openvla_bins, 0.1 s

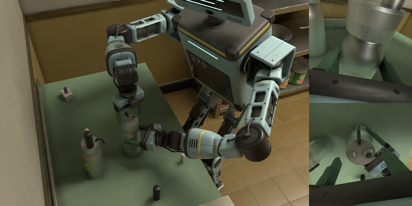R -98 51 1200, 0 72 70, 82 -39 41, 85. L -99 133 1281, -92 -8 38, 33 -66 68, 75. Base. Camera 1096, 0 -72 -70

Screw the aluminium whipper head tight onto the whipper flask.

128 132 132 128 109 112 197 128 128 128 128 128 128 146 128 128 128
